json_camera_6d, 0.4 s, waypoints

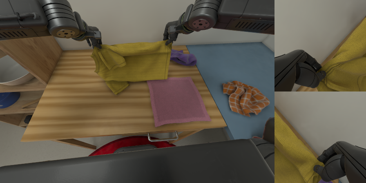R 134 -216 474, -4 43 90, -26 -87 41, 0, tips 16 38 102, 18 50 106, 6 47 105, -10 40 102, -23 41 92. L -167 -190 462, 1 43 90, -8 90 -42, 0, tips 18 -43 100, 16 -54 106, 3 -42 103, -10 -42 102, -24 -43 92. Base. Head -6 57. Camera 1265, 0 -54 -84
{"right": {"position": [0.134, -0.216, 0.474], "rotation": [-0.964, 0.220, -0.150, -0.263, -0.874, 0.409], "gripper": 0.000, "thumb": [0.016, 0.038, 0.102], "index": [0.018, 0.050, 0.106], "middle": [0.006, 0.047, 0.105], "ring": [-0.010, 0.040, 0.102], "little": [-0.023, 0.041, 0.092]}, "left": {"position": [-0.167, -0.190, 0.462], "rotation": [0.997, 0.068, -0.045, -0.080, 0.902, -0.425], "gripper": 0.000, "thumb": [0.018, -0.043, 0.100], "index": [0.016, -0.054, 0.106], "middle": [0.003, -0.042, 0.103], "ring": [-0.010, -0.042, 0.102], "little": [-0.024, -0.043, 0.092]}, "base": [0.000, 0.000, 0.000], "head": [-0.100, 1.000]}

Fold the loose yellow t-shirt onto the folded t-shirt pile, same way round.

{"right": {"position": [0.131, -0.229, 0.508], "rotation": [-0.968, 0.211, -0.138, -0.250, -0.870, 0.424], "gripper": 0.000, "thumb": [0.018, 0.065, 0.084], "index": [0.016, 0.025, 0.095], "middle": [0.004, 0.035, 0.099], "ring": [-0.010, 0.040, 0.102], "little": [-0.023, 0.041, 0.092]}, "left": {"position": [-0.170, -0.202, 0.498], "rotation": [0.997, 0.059, -0.039, -0.070, 0.897, -0.436], "gripper": 0.000, "thumb": [0.018, -0.066, 0.085], "index": [0.017, -0.028, 0.095], "middle": [0.004, -0.035, 0.100], "ring": [-0.010, -0.042, 0.102], "little": [-0.024, -0.043, 0.092]}, "base": [0.000, 0.000, 0.000], "head": [-0.100, 0.998]}
